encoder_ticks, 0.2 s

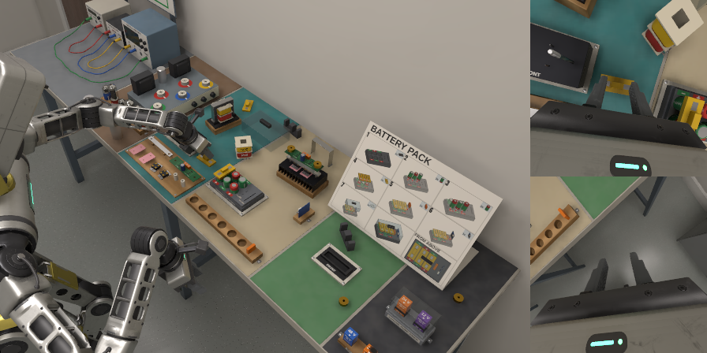R joints 48 62 -29 126 -115 103 51, 430 -300 153, 42 -5 -90, -11 -99 0, 40. L joints 69 35 -69 78 -133 82 64, 614 250 41, 42 19 -89, 41 -91 0, 40. Torso joints 393. Base. Camera 318 -967 1186, 27 64 -71, 92 -39 1
2590,2757,1712,3477,737,3221,2631,40,2833,2446,1261,2934,532,2978,2780,40,393,0,0,2048

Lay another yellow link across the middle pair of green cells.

2590,2757,1713,3477,737,3221,2631,40,2817,2442,1255,2922,521,2956,2782,40,393,0,0,2048
